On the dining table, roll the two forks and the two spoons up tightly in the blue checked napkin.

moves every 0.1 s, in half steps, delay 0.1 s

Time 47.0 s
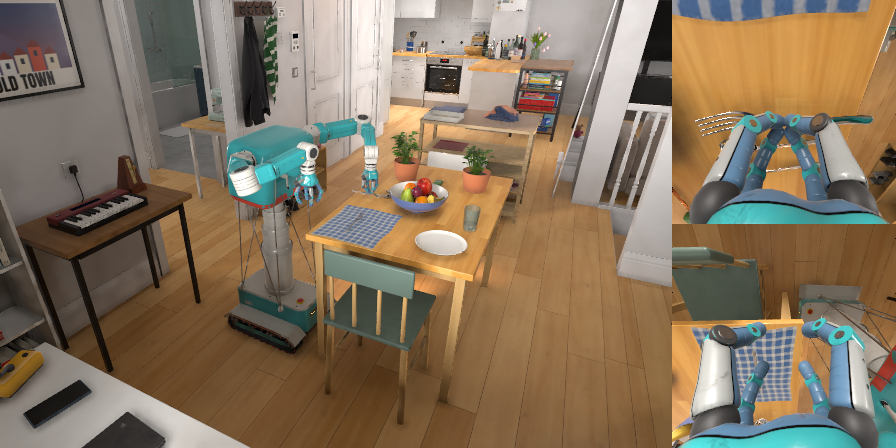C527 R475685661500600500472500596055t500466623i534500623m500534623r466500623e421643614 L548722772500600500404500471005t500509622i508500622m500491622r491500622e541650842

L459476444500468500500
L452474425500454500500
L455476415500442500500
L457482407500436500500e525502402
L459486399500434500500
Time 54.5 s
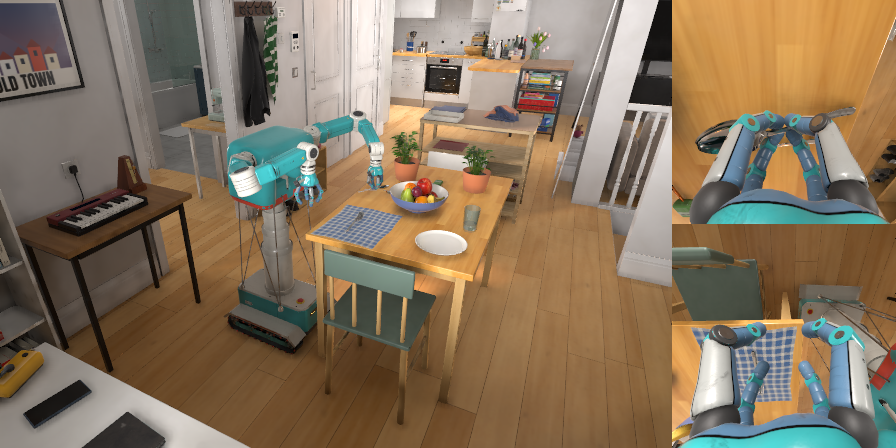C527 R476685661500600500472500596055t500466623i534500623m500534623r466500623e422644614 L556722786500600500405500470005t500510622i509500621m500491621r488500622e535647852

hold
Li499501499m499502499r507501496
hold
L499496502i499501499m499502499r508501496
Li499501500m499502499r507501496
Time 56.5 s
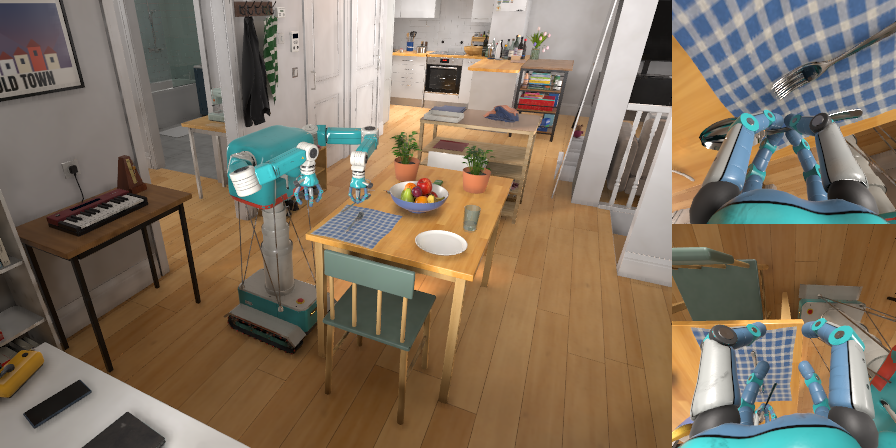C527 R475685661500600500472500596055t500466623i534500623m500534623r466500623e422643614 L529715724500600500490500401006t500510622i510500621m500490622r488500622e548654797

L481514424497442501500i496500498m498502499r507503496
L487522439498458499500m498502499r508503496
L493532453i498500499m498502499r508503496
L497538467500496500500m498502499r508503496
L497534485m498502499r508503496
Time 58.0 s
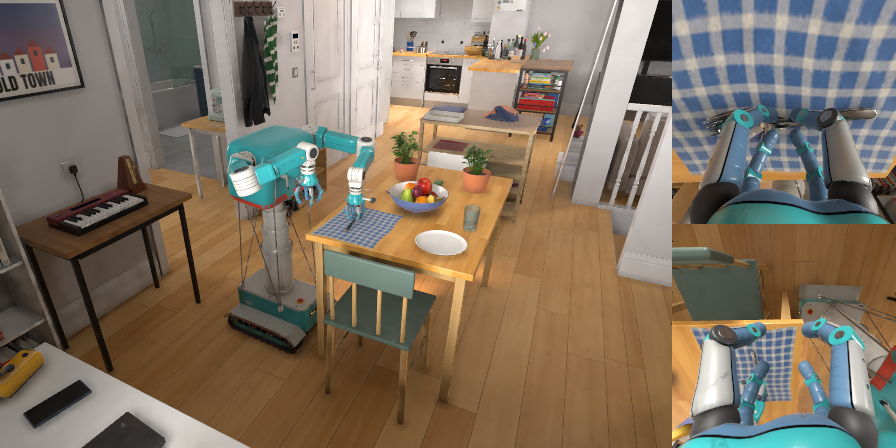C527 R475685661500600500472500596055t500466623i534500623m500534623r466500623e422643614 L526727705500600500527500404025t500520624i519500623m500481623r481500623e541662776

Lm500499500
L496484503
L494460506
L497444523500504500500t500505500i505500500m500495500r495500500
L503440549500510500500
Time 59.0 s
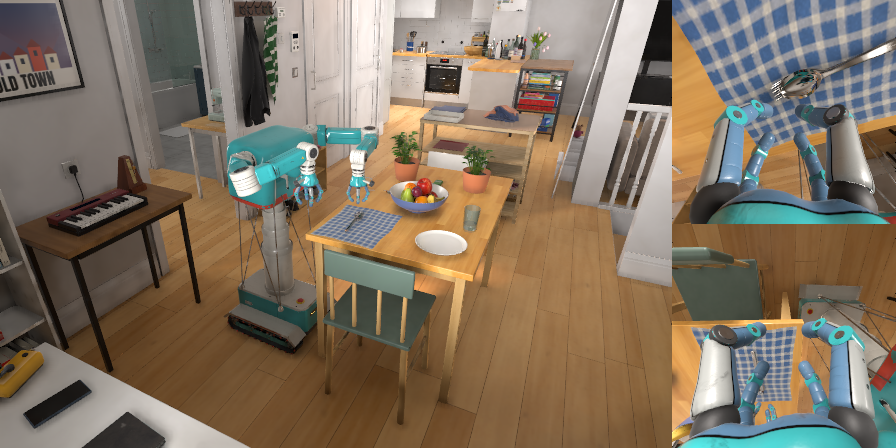C527 R476685661500600500472500596055t500466623i534500623m500534623r466500623e422643614 L532712731500600499483499402037t500525623i525500624m500475623r474500624e549653802

L550496619500560500500
L551500618503558499500e485484621
L555502618501556498500e474478617
L558504617500556500500
L558506617500560500500
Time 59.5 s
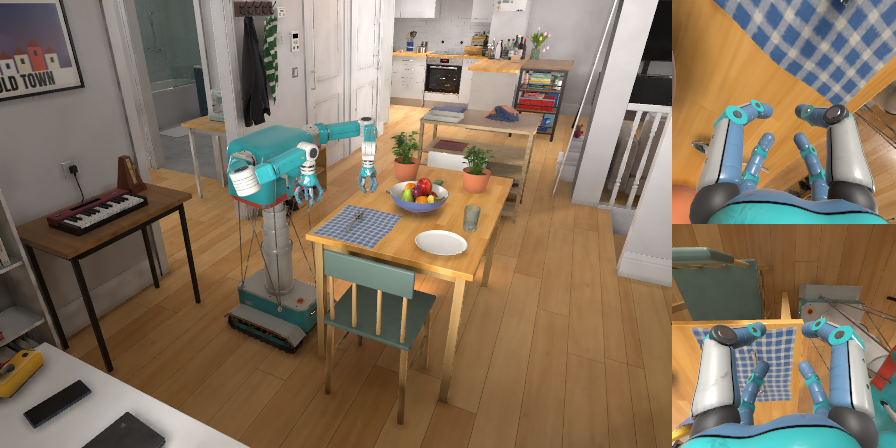C527 R476685661500600500472500596055t500466623i534500623m500534623r466500623e421643614 L547713763500600499434499425037t500525623i525500624m500475623r474500624e543649836

L559510611501562498500
L558512603501564498500
L556516595501556498500
L551520584501540498500
L542528565501522498500
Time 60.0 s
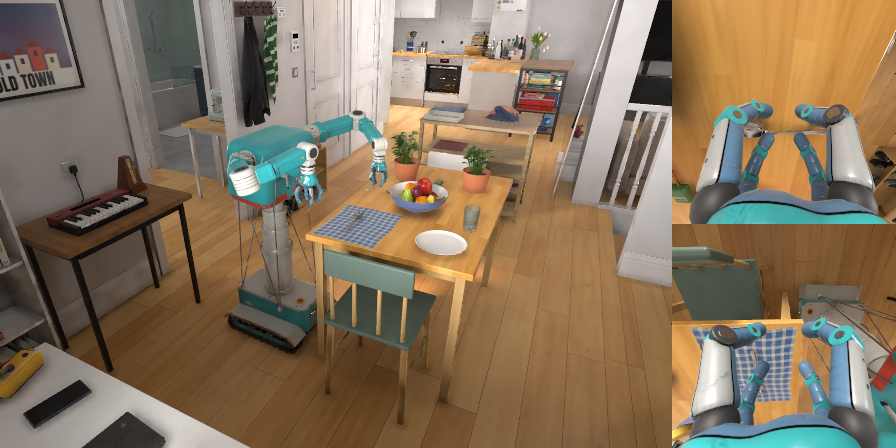C527 R475685661500600500472500596055t500466623i534500623m500534623r466500623e421643614 L561717788500600499407500464037t500525623i525500624m500475623r474500624e534646853

L532538546500510500500
L522542527
L511540513
L504526502
L500510500
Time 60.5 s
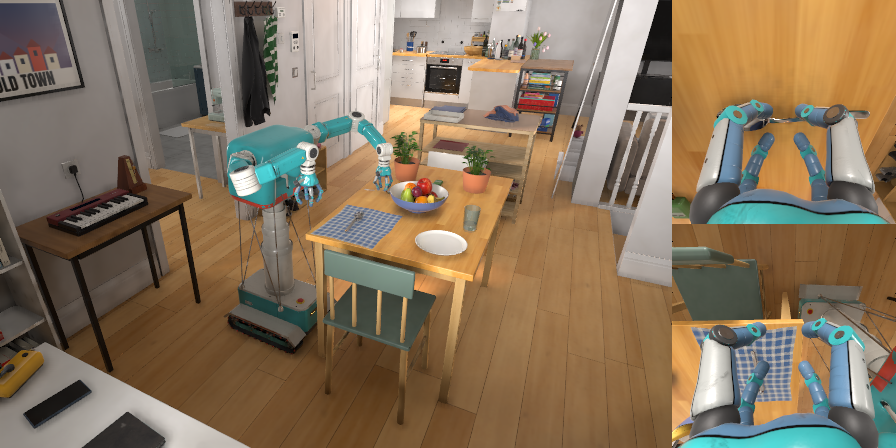C527 R475685661500600500472500596055t500466623i534500623m500534623r466500623e421643614 L568727797500600499404500471037t500525623i525500624m500475623r474500624e532649856

hold
hold
hold
L496502500
L496508500t500496500i495500500m500505500r506500500
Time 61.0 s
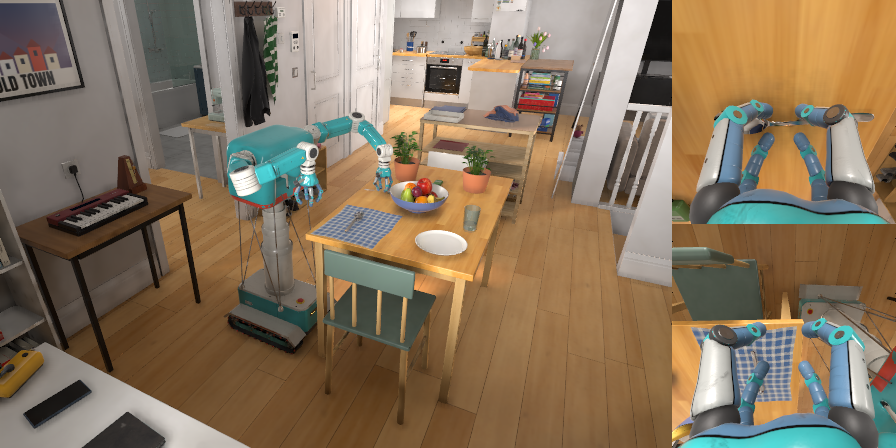C527 R475685661500600500472500596055t500466623i534500623m500534623r466500623e421643614 L568728797500600499404500471037t500525623i525500624m500475623r474500624e532650856

Lt500488500i487500500m500512500r513500500
Lt500488500m500512500r513500500
Lt500488500i488500499m500512500r510500499
Lt500496498i493500497m500507497r508500497
Lt500497500i496500499m500504499r504500499
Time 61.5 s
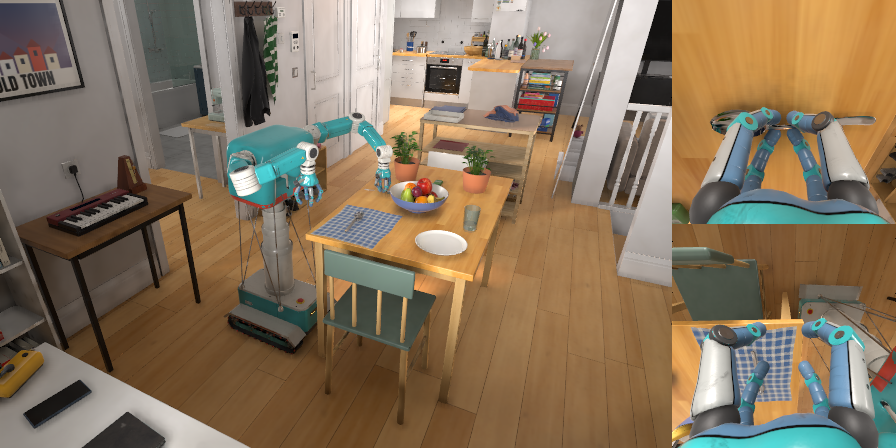C527 R475685661500600500472500596055t500466623i534500623m500534623r466500623e421643614 L568729797500600499404500471011t500512623i512500623m500487624r487500624e532650856

Lt500498499i496500498m500504498r505500498
Lt500494497i492500496m500508496r509500496
L497496501t500494497
L495482502
L491468504m500506497
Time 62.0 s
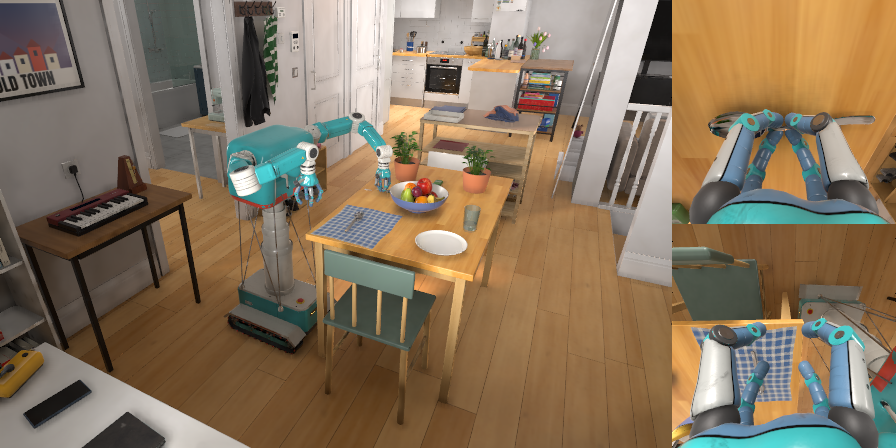C527 R475685661500600500472500596055t500466623i534500623m500534623r466500623e421643614 L567729797500600499404500471008t500511622i510500622m500489622r489500623e532650856

L483462511i494500498
L476462515m500504499
L481474510t500499500i499500500m500502500r503500499
Lm500501500r501500500
Lt500501502i502500502m500499502r498500502
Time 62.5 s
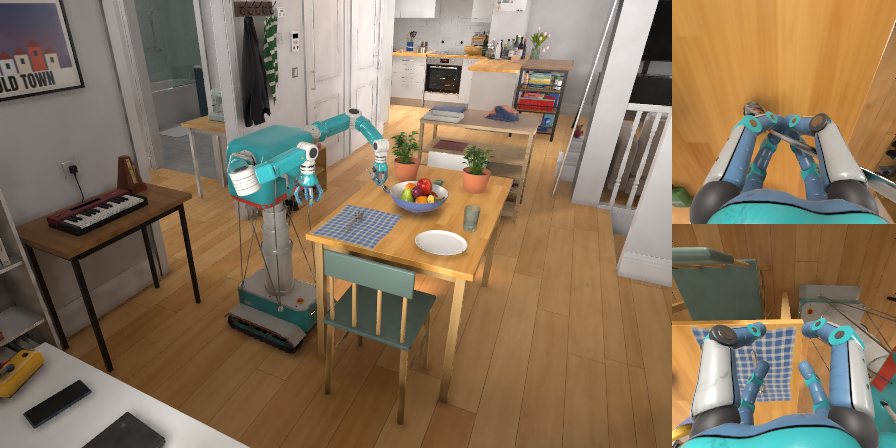C527 R475685661500600500472500596055t500466623i534500623m500534623r466500623e421643614 L563721799500600499404500470004t500509622i507500621m500492622r492500622e529645860

Lt500499499i498500499m500502499r502500499
Lt500501500i502500501m500499500r499500500
Li501500501m500499500r499500500
Lt500500501m500499501
Lr499500501
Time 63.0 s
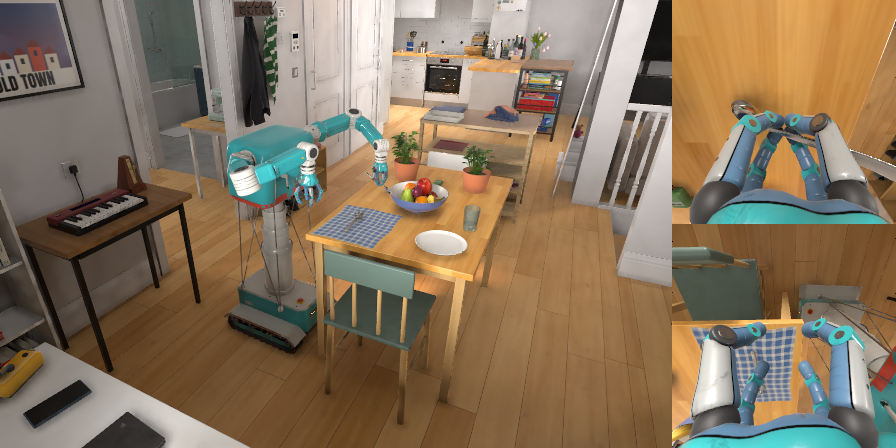C527 R475685661500600500472500596055t500466623i534500623m500534623r466500623e421643614 L564722799500600499404500470006t500510623i510500623m500490623r491500622e529645860

hold
L496496498500498500500
L479488475500488500500
L468482458500482500500
L478486473
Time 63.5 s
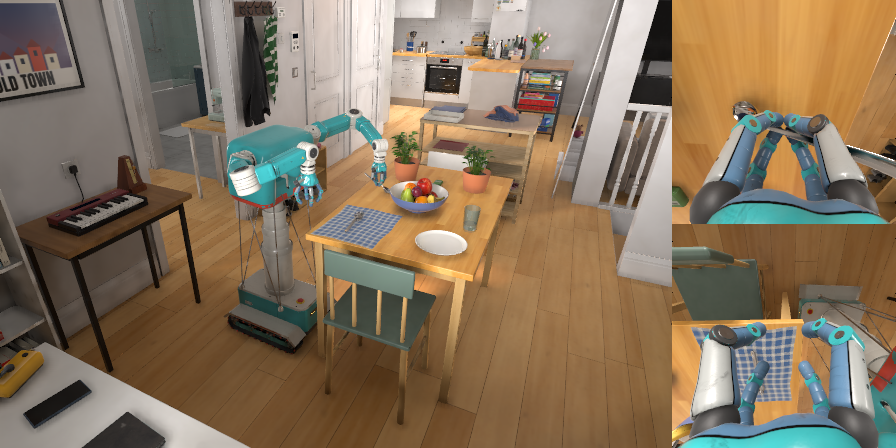C527 R475685661500600500472500596055t500466623i534500623m500534623r466500623e421643614 L561720796500600499406500465006t500509623i510500624m500490623r490500623e529646859

hold
hold
L500510500
L503524499
L504532497
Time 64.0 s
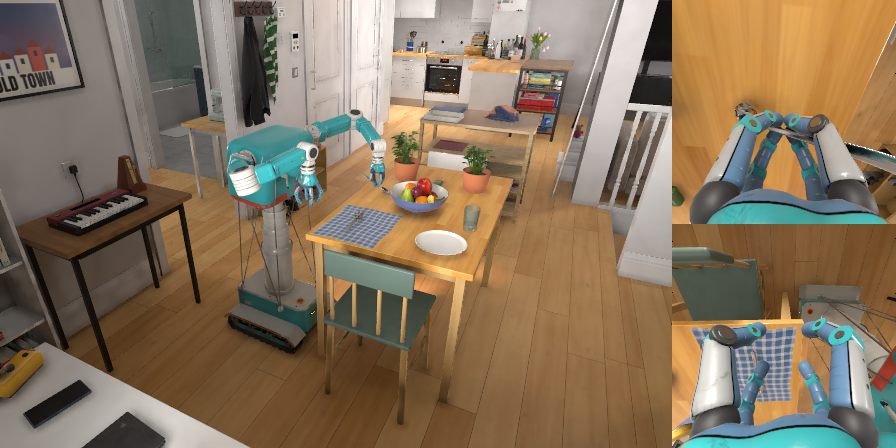C527 R475685661500600500472500596055t500466623i534500623m500534623r466500623e421643614 L559722793500600499407500462006t500509623i510500624m500490623r490500623e531647857

L504530497
L503528499
L503526499t500504500i504500500m500497500r496500500
L501514498t500513500i512500500m500488500r488500500
L500502500t500516500i516500500m500485500r485500500
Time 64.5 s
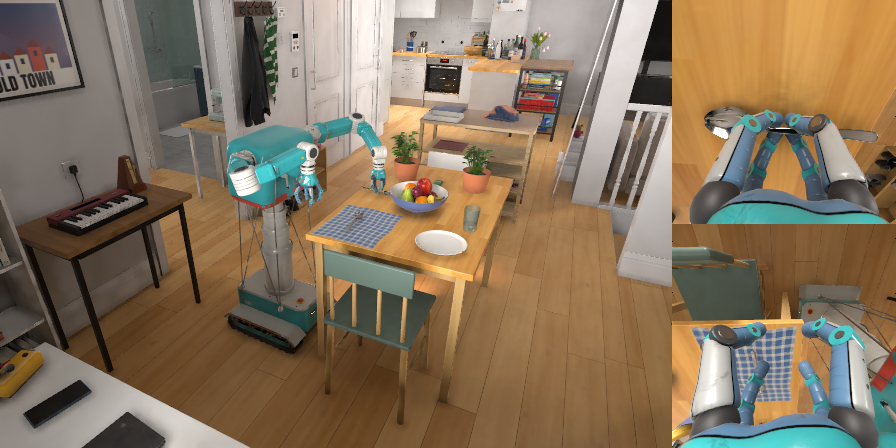C527 R475685661500600500472500596055t500466623i534500623m500534623r466500623e421643614 L560730793500600499407500463009t500511623i511500623m500489623r488500623e533651856

Li513500500m500487500
hold
hold
hold
hold
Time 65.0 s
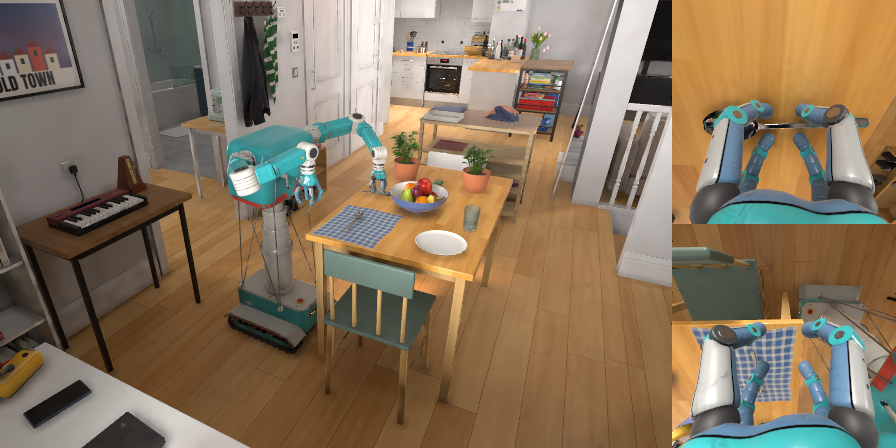C527 R475685661500600500472500596055t500466623i534500623m500534623r466500623e421643614 L560730793500600499407500463037t500526623i525500623m500475623r475500623e533651856

L502494496500504500500
L506490494500506500500t500495500i495500500m500505500r505500500
L505492496500506500500t500488500i487500500m500512500r512500500
L501496498t500488500m500512500r513500500
Lt500488500i488500500m500512500r512500500
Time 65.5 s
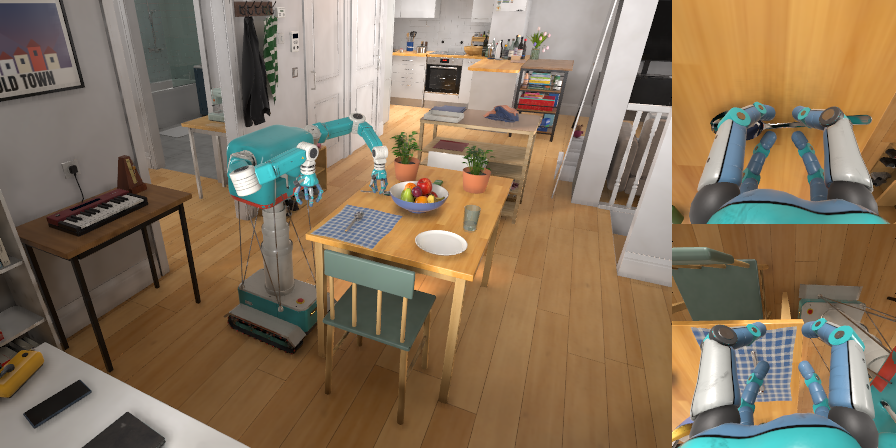C527 R475685661500600500472500596055t500466623i534500623m500534623r466500623e421643614 L561729792500600499406500466025t500519624i520500624m500480624r480500624e533651855

Lt500496498i493500497m500507497r507500497
Lt500497499i496500499m500504499r504500499
L497496501t500498499i496500498m500504498r504500498
L497484501t500494498i491500496m500508496r508500496
L496470503
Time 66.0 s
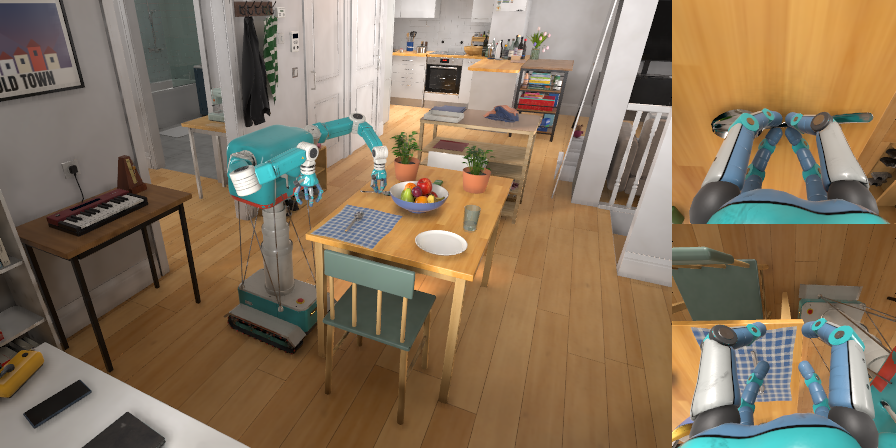C527 R475685661500600500472500596055t500466623i534500623m500534623r466500623e421643614 L561729792500600499406500466009t500511623i512500623m500489623r489500623e533651855

L493462505r506500497
L487460507
L491474504
L496488503
hold
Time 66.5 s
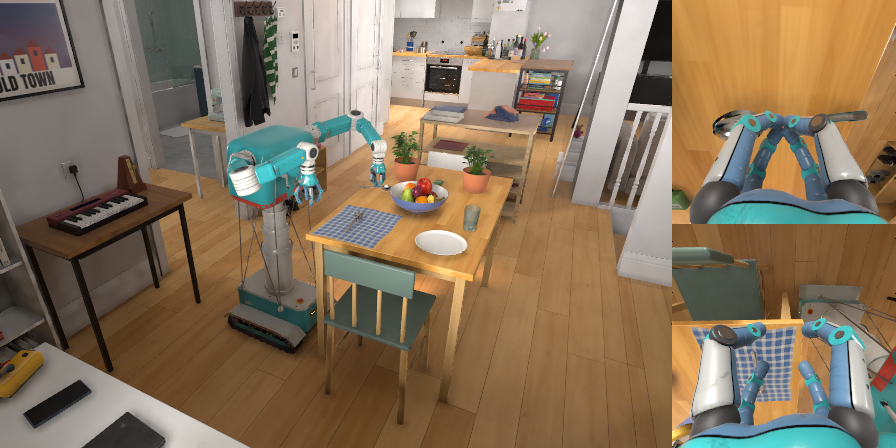C527 R475685661500600500472500596055t500466623i534500623m500534623r466500623e421643614 L560721793500600499406500466004t500508621i509500622m500491621r493500621e531647857

hold
L476486469500486500500t500501500i498500499m500502499r501500500
L454476437500470500500
L442472408500456500500
L442476392500444500500t500499500r501500500e551516421
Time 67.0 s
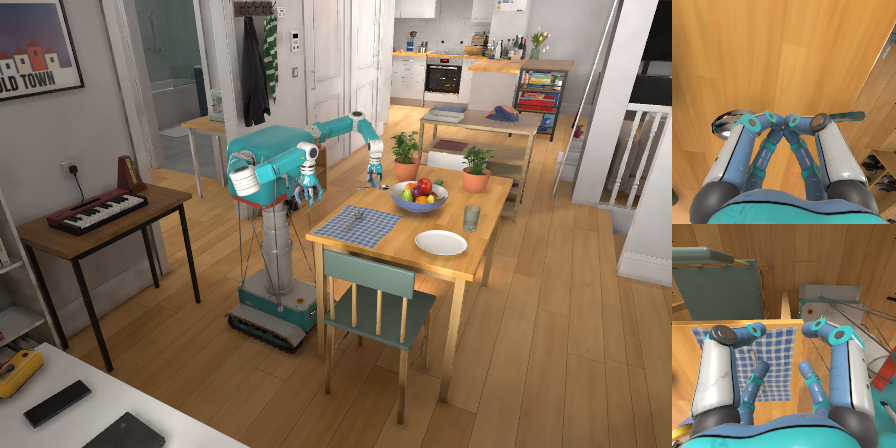C527 R475685661500600500472500596055t500466623i534500623m500534623r466500623e421643614 L552717781500600499415500448005t500509622i509500622m500491622r493500621e536649851

L441480380500440500500t500497499i494500497m500506498r504500498
L445482378500442500500
L448486377499442502500m500506497
L452488377499442502500t500499500i498500500m500503499r501500500
L453492375500440500500
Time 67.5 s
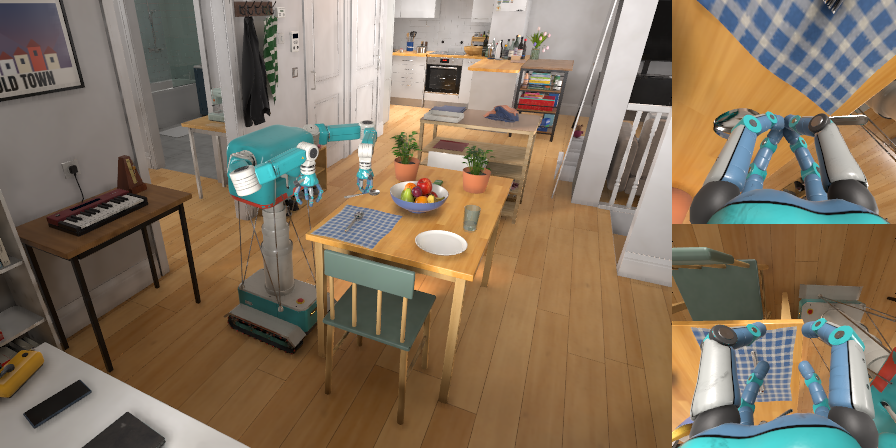C527 R475685661500600500472500596055t500466623i534500623m500534623r466500623e421643614 L539714751500600500449500414004t500508622i507500621m500491622r493500621e547654827

L456496375500438500500
L460500379500434500500t500501501i502500501m500499501r498500502
L465504391500434500500
L479504432497456501500r498500501
L492500477
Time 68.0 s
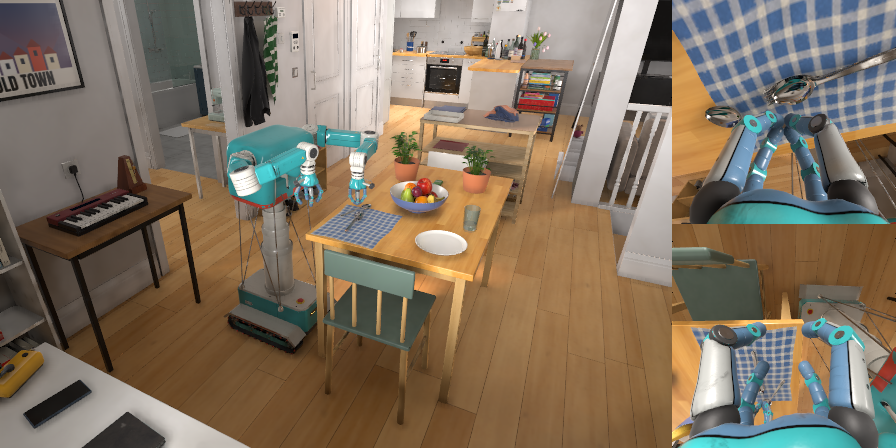C527 R475685660500600500472500596055t500466623i534500623m500534623r466500623e421643614 L528714719500600500506500400006t500510623i509500623m500490623r491500623e546659789

L499498502498498499500
hold
hold
L502498526500506500500t500505500i506500500m500495500r495500500
L505502550500514500500t500513500i514500500m500487500r486500500
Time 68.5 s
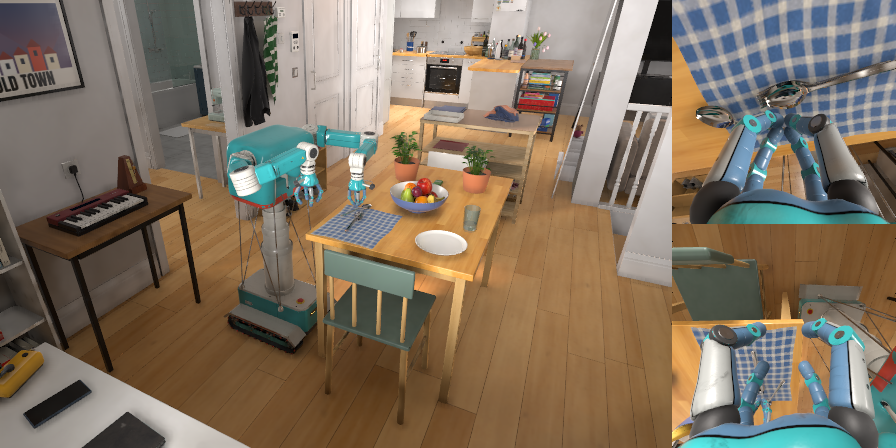C527 R475685661500600500472500596055t500466623i534500623m500534623r466500623e421643614 L528714719500600500506500400006t500510623i509500623m500490623r490500623e546659789

L507508563500522500500t500515500i516500500m500485500r484500500
L506514565500526500500
L506526557500526500500
L504536548500522500500
L503538529501514498500m500498500r499500500
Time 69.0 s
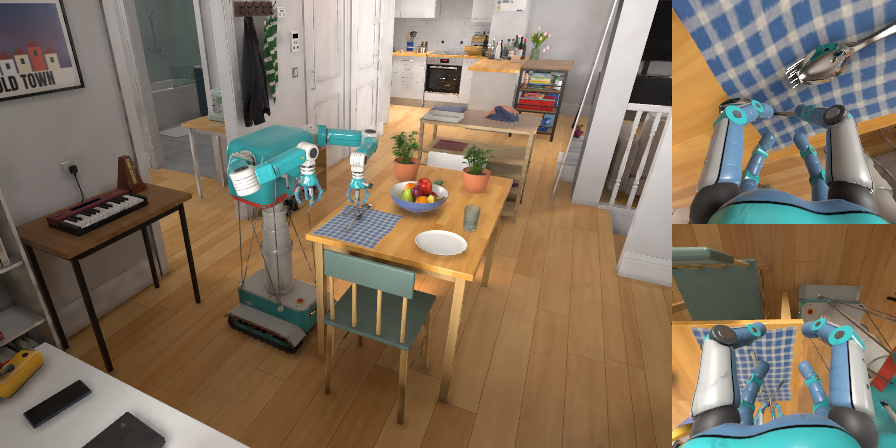C527 R475685661500600500472500596055t500466623i534500623m500534623r466500623e421643614 L530721736500600499484499401036t500525623i525500623m500475623r474500623e549661806

L501534514
L499518506
hold
hold
hold
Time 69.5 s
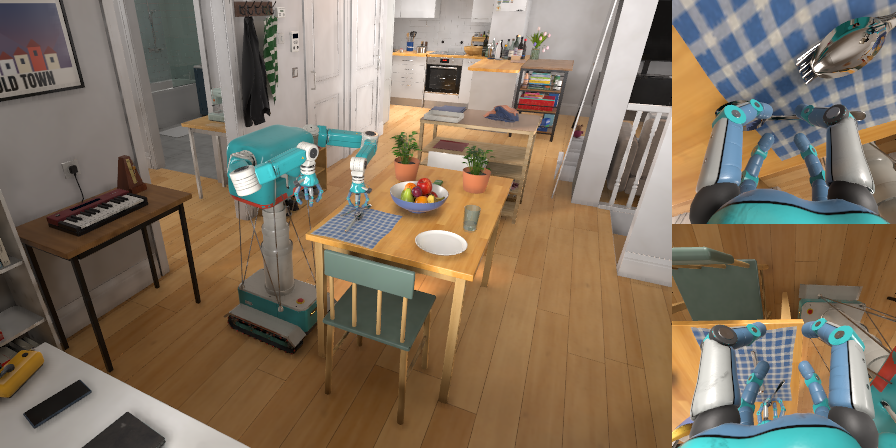C527 R475685661500600500472500596055t500466623i534500623m500534623r466500623e421643614 L530726738501600500481500402038t500525623i526500623m500474623r474500623e548664808

L501502498500502500500
L500508496
L500512496500504500500
L500512496500504500500
hold
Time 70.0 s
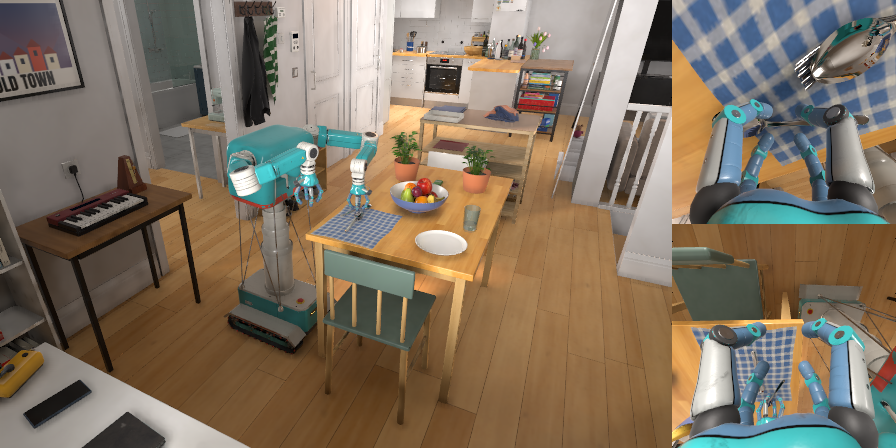C527 R475685661500600500472500596055t500466623i534500623m500534623r466500623e421643614 L531728737501600500479500402038t500525623i526500623m500474623r474500623e548665807

hold
Lt500496500i497500500m500504500r504500500
Lt500488500i489500500m500512500r512500500
Lt500488500i489500500
Lt500488500i488500500m500512500r512500500
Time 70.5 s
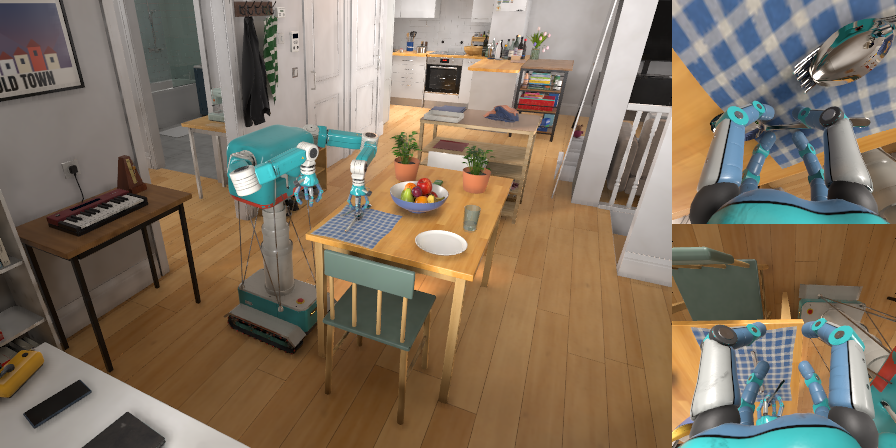C527 R475685661500600500472500596055t500466623i534500623m500534623r466500623e421643614 L531729737500600500479500402021t500517623i519500623m500482624r482500623e548665807

Lt500494500i495500500m500506500r506500500
Lt500496500i495500500m500506500r506500500
Lt500498499i498500499m500503499r503500499
Lt500495497i493500497m500507496r507500496
L499496502t500494496i492500496m500508495r508500495
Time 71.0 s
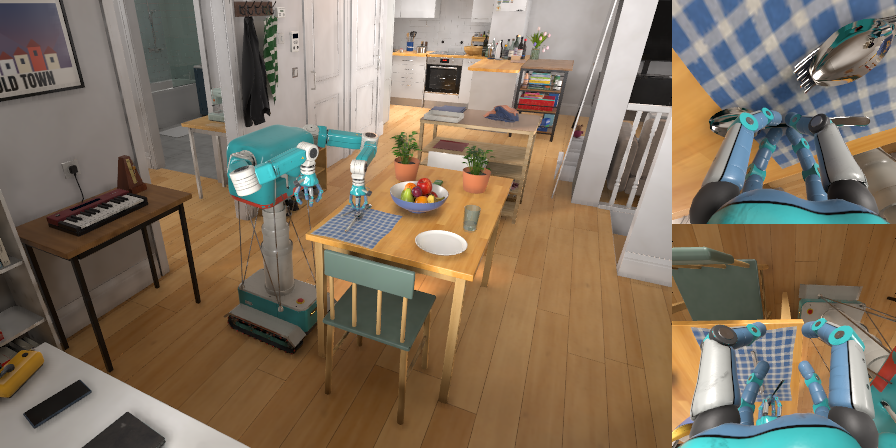C527 R475685661500600500472500596055t500466623i534500623m500534623r466500623e421643614 L531729737500600500479500402009t500511623i513500623m500488624r488500624e548665807

L499482502t500494497i492500496m500508496r508500496
L497464501
L497454501
L499454502t500498500i497500499m500502500r503500499
L499470502t500498499m500502499
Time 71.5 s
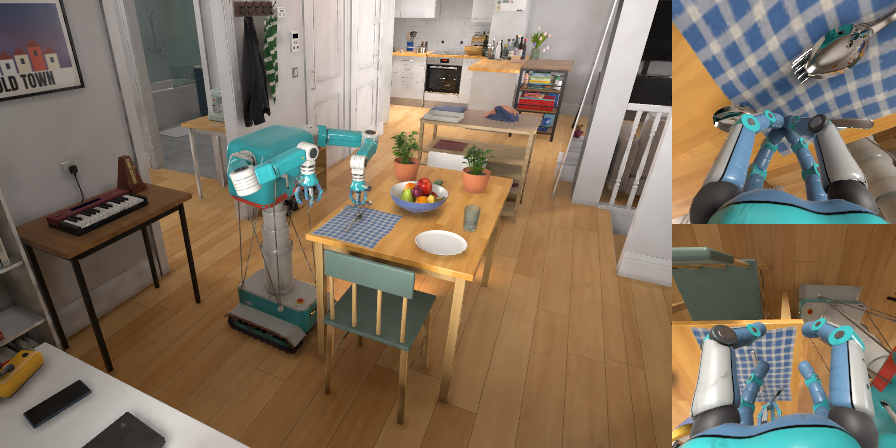C527 R475685661500600500472500596055t500466623i534500623m500534623r466500623e421643614 L531721737501600500479500402002t500508622i509500622m500493621r491500622e548662807

hold
L498496499
hold
L498496499500498500500
L498492487500486500500
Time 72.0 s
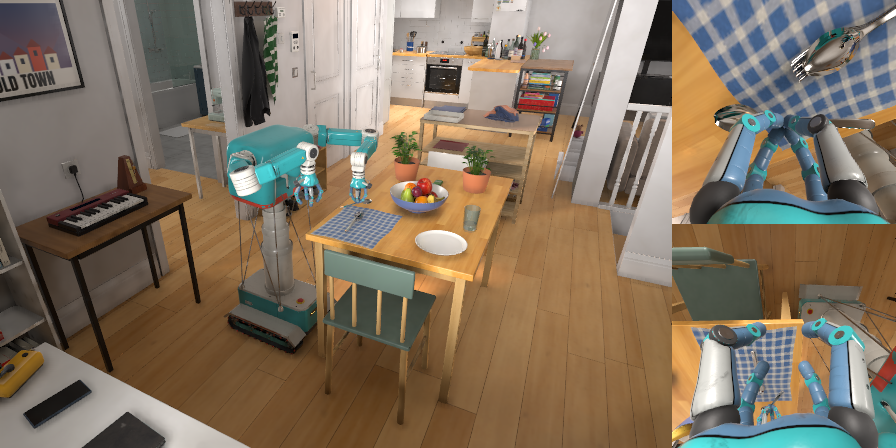C527 R475685661500600500472500596055t500466623i534500623m500534623r466500623e421643614 L531719737500600500479500402002t500508622i510500622m500492621r491500622e549660807

L496486473500474500500
L493484458500470500500
L491488448500472500500
L491490445500474500500
L491494445500476500500
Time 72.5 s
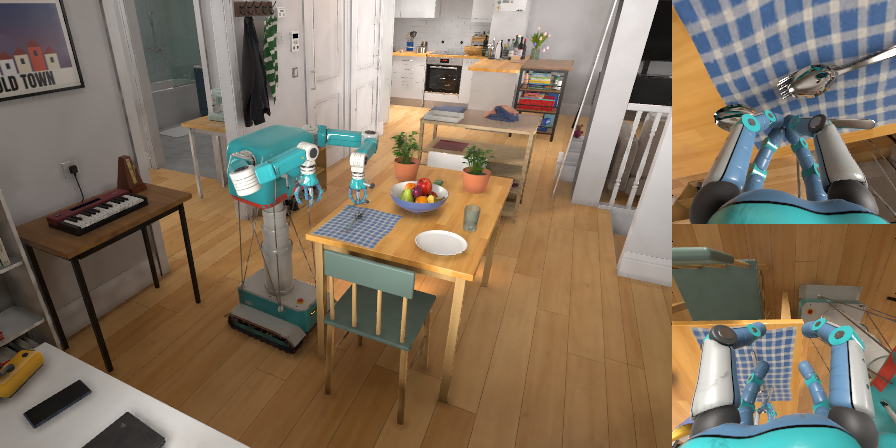C527 R475685661500600500472500596055t500466623i534500623m500534623r466500623e421643614 L529717725500600500504500400002t500508622i510500622m500492621r491500622e548660795

L491496445500476500500
L491500445500474500500
L490504447498472499500
L489508449498472499500
L489518456500482500500
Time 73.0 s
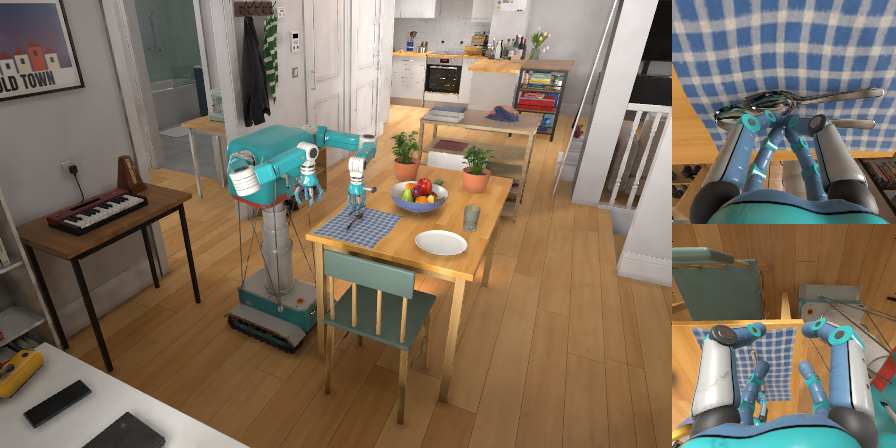C527 R475685661500600500472500596055t500466623i534500623m500534623r466500623e421643614 L527718710500600500529500404002t500508622i510500622m500492621r491500622e544662781

L489528465500492500500
L492530480
L497524494
L498514499
Lt500498499i497500498m500502499r504500498
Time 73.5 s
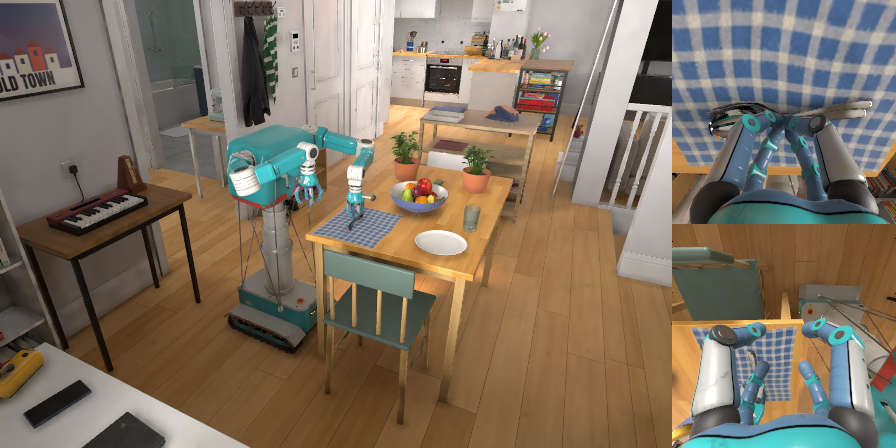C527 R475685661500600500472500596055t500466623i534500623m500534623r466500623e421643614 L526725705500600500532500405001t500507622i509500622m500493621r491500622e541665776

Lt500497499i496500498m500503499r505500498
Li495500497m500504498r506500497
Lt500497498
Lt500503501i500500501m500497502r499500501
L498498504i501500502m500496503
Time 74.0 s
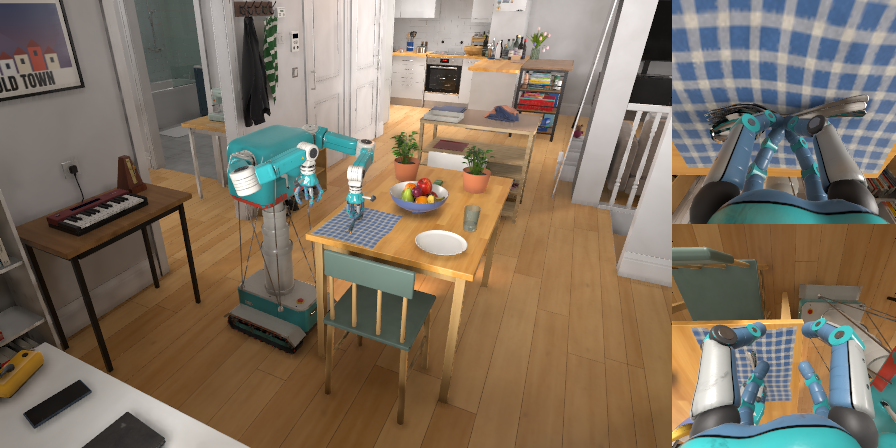C527 R475685661500600500472500596055t500466623i534500623m500534623r466500623e421643614 L526725705500600500532500405001t500507622i509500622m500493621r492500622e541665776

hold
Lm500496503
hold
hold
R511516526497500494500 Lt500509500i511500501m500489500r491500500
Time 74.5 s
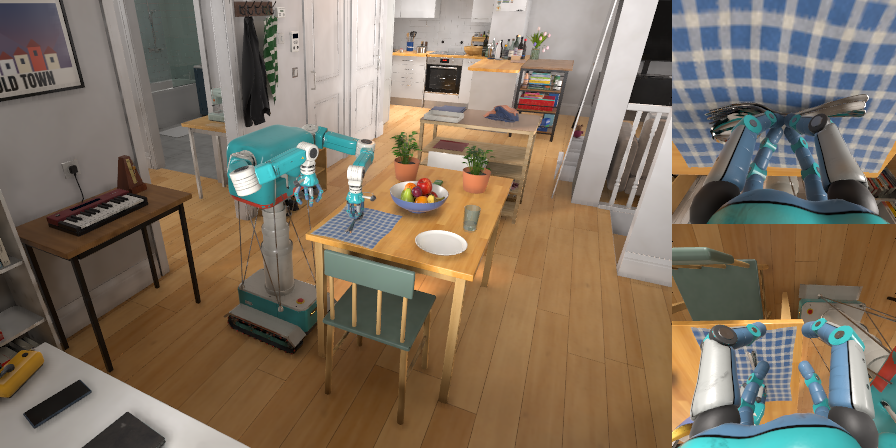C527 R475685661500600500472500596055t500466623i534500623m500534623r466500623e421643614 L526725705500600500532500405007t500510623i509500623m500489624r491500623e541665776

R523536551493500487500 L499496502t500511500i516500501m500486499r489500500
R530548559491500484500 L499482506i517500501m500489499
R526552553490502481500 L498462512t500502500i504500500m500498499r496500500
R523556551489502478500 L495452531497500496500t500507500i506500499m500495499r491500500
R519558544488500480500 L495452552496502491500t500514500i511500499m500488499r485500500
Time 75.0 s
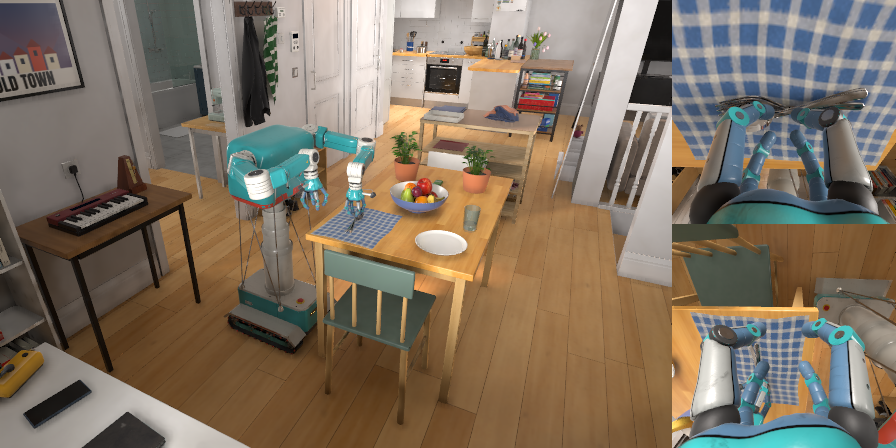C527 R482697673513599493474511596055t500466623i534500623m500534623r466500623e432648617 L525720707501600500532500405028t500519623i523500624m500478623r481500623e542664777

R518560539488500480500 L494462576492502485500m500487500
R513562532489500478500 L491474590489502478500i509500500
R507558524489500478500 L490490596489504478500t500504500r495500500
R507556517490500481500 L490504596490504476500
R505552512492502485500 L491518586489504474500
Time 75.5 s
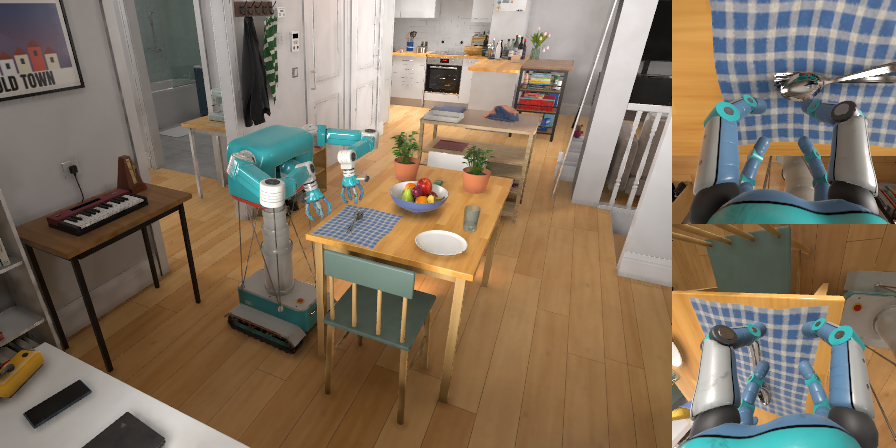C527 R487714681531593482477526594055t500466623i534500623m500534623r466500623e443659623 L524714729517598490529486405054t500534623i534500623m500466623r466500623e548658797

R501546507496502491500 L491528572488504476500
R500542504497500496500 L492538557489504478500
R501536503 L495544540491502479500
R500532500 L497544523e498528512
R497526501 L498538512
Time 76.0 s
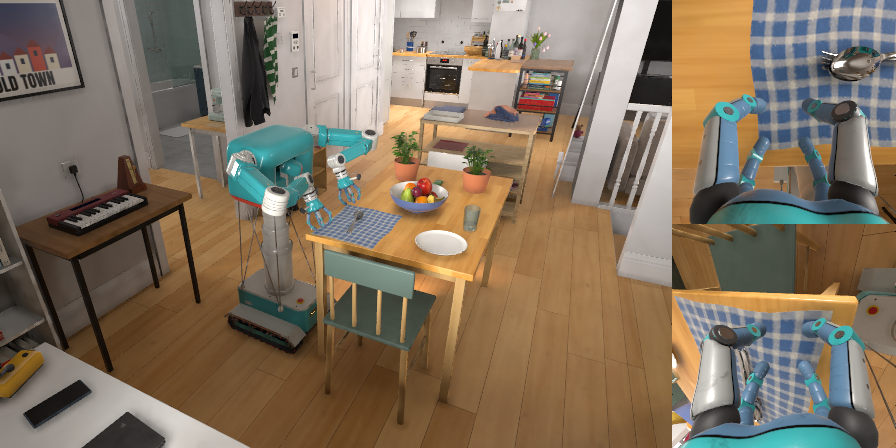C527 R488726683536591479479530593055t500466623i534500623m500534623r466500623e445669626 L523723745536591480521471407055t500534623i534500623m500466623r466500623e548663812

R497520501 L499530506500500500500
R500514500 L499522502
R500512500 L498512499
hold
Ri503500502m500503502 L500506500500500500500
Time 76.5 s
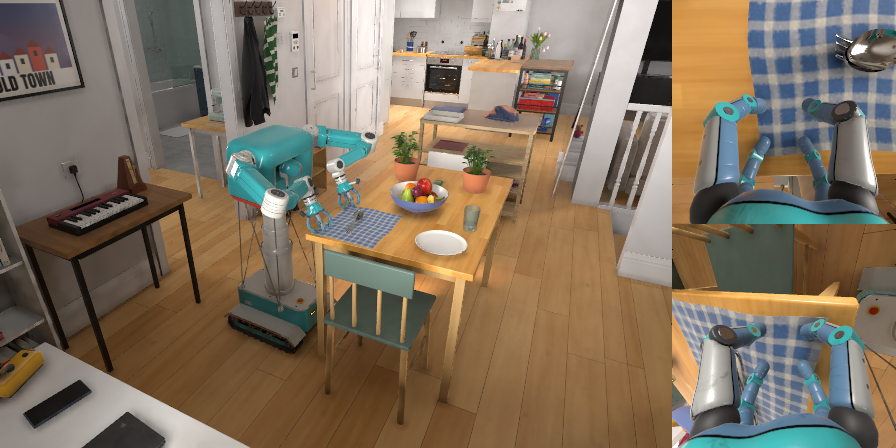C527 R487729683537591479479530593053t500466623i532500622m500532622r466500623e445672626 L523729746537591479521470407053t500534623i534500623m500468622r467500622e548667813

R500510496m500504502
Ri504500502m500505503 Lr497500501
Rt500504500i499500502m500500502r504500500 Lt500496500i496500500m500501501r502500501
R499508497t500505500i498500501m500498501r505500500 L498506499m500503501r503500501
R499508502t500505500i497500501m500497501 L496506498t500496500i496500500
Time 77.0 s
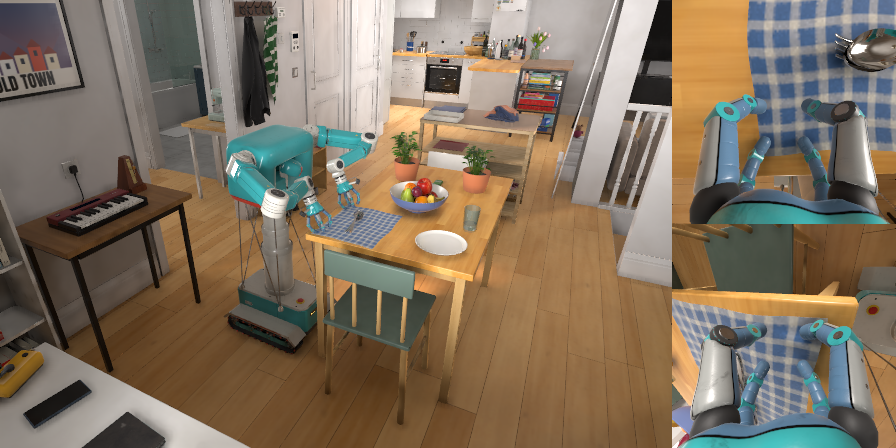C527 R487729683537591480479529593050t500467623i531500622m500531622r467500623e445671626 L522729746537591479521470407050t500533623i533500623m500469622r468500622e548667813

Rt500505500i497500501m500497501r505500500 L496506498t500496500i496500500m500503501r503500501
R499506502t500505500i497500501m500497501r505500500 L496506498t500496500i496500500m500503501r503500501
R498506504t500505500i497500501m500498501 L496506498t500496500i496500500m500503501r503500501
R498506504t500505500i497500501m500498501r505500500 L496506498t500496500i496500500m500502501r503500501
R498506504t500505500i497500501m500498501r505500500 L496506500t500496500i496500500m500503501r502500501
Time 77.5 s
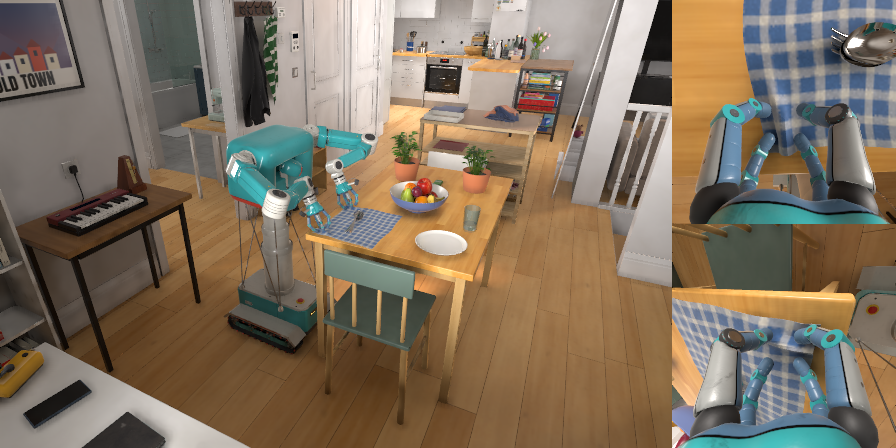C527 R487730685537591479479530593034t500476623i523500622m500524622r474500623e446672627 L521729745537591479521470407035t500526623i527500623m500477622r476500622e548668811

R498506504t500505500i497500501m500498501r505500500 L496506500t500496500i496500500m500502501r502500501
R499506506t500505500i497500501m500498502r505500500 L496506500t500496500i496500500m500502501r502500501
R497506505t500505500i498500501m500499502r505500500 L496506500t500496500i496500500m500502501r502500501
R498506504t500505500i498500501m500499502r505500500 L496504500t500496500i496500500m500502501
R498506504t500505500i498500501m500499502r505500500 L496504500t500496500i496500500m500502501r501500501
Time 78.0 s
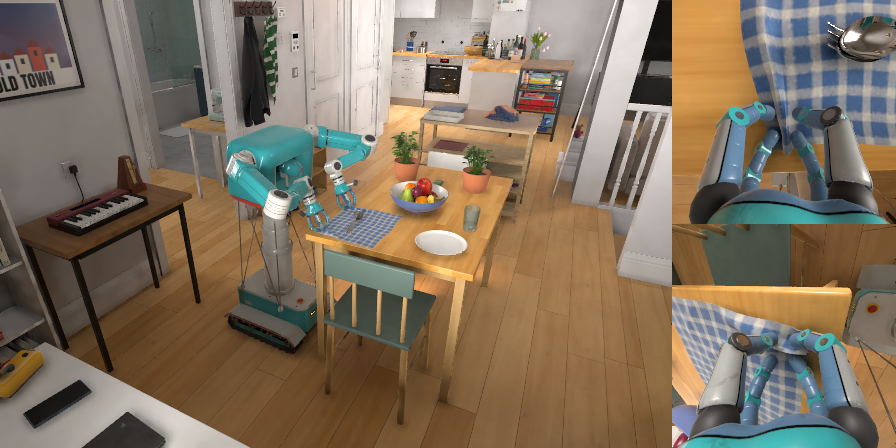C527 R487730686537591479479530593022t500483623i516500622m500518622r481500623e447673628 L520730745537590479521470407024t500521623i522500623m500483622r481500621e548669810

R498506504t500505500i498500501m500499502r505500500 L494506499t500496500i495500500m500502501r501500501
R497506505t500505500i498500502m500499502r505500500 L494506499t500496500i495500500m500502502r501500502
R497506505t500505500i498500502m500499502r505500500 L494504499t500496500i495500500m500501502r500500502
R498506504t500505500i498500502m500499502r505500500 L494504499t500496500i495500500m500501502r500500502
R498506504t500505500i498500501m500499502r505500500 L494504499t500496500i495500500m500502501r501500502
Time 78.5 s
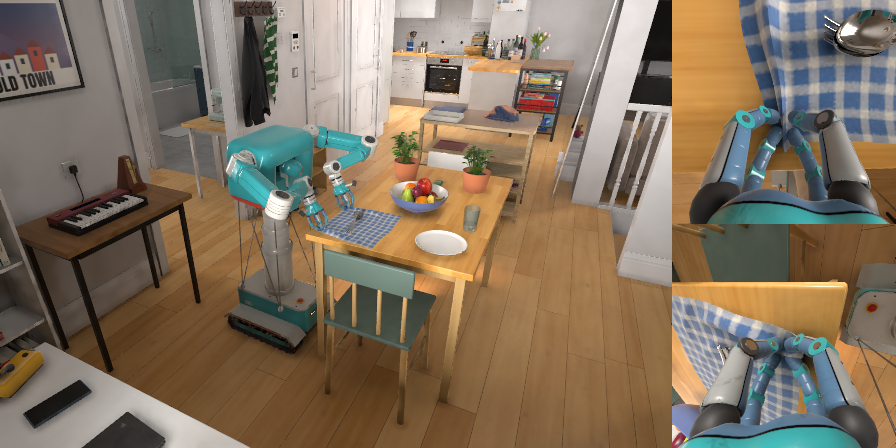C527 R486731688537591479479530593006t500491623i509500622m500510622r488500623e448674629 L518731744537590479521470407010t500514623i515500623m500490622r488500621e547671808

R498506504t500505500i497500501m500498502r506500500 L494504499t500496500i495500500m500502502r501500502
R498506504t500506500i497500501m500498502r506500500 Lt500496500i495500500m500502501r501500502
R499504502501500503500t500507499i496500501m500502501r507500499 L497502501502500501500t500496500i495500500m500503501r502500502
R499494502506500510500t500508498i501500500r509500500 L500492500506500510500t500495500i495500500m500498501r501500501
R500484500509500516500t500507496i496500498m500497498r510500498 L500482500509500516500t500495500i494500500r498500501
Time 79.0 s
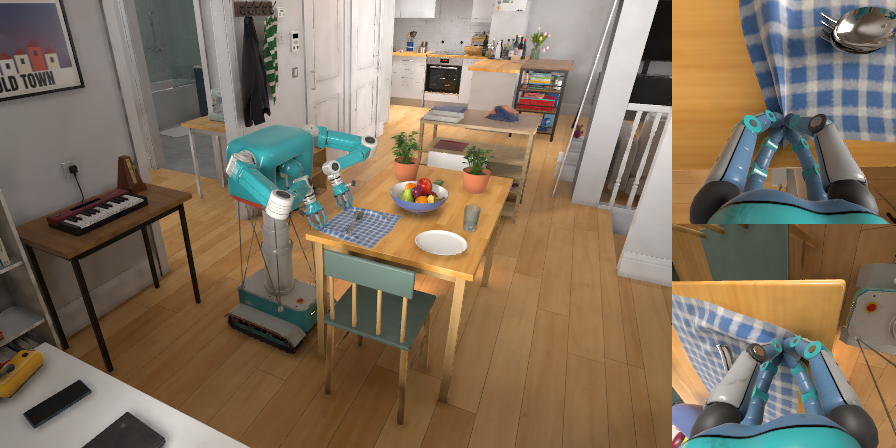C527 R486730688534592480478528593005t500493626i508500624m500511623r490500626e449674629 L517730744535592481522472407004t500509623i509500624m500491624r489500623e547670807

R500482500t500512494i489500494m500488495r515500492 L500482500506500510500t500494499i493500499
Rt500514492i485500492m500484493r519500488 Lt500493499i491500501
Rt500511494i490500495m500490496r513500491 Lt500496499i490500500
L500496500t500493496i489500493m500508496r507500497
Rt500510495 Lt500488493i481500487m500515493r514500493
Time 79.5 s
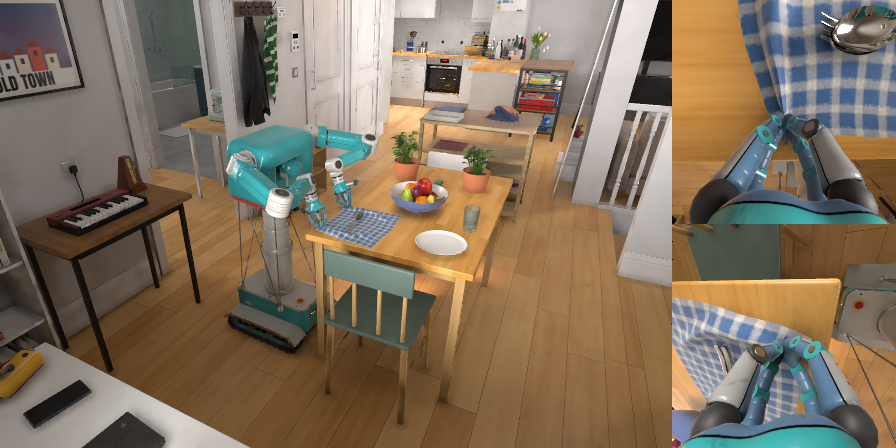C527 R486728688530594483477525594002t500494625i508500624m500510624r491500626e448672629 L517728744531594483523476406004t500507625i508500628m500490624r488500623e548668808

Lt500485491i477500482m500519490r519500490
Lm500517490
R497496501 L498498499499500502500i476500484
hold
Li477500485
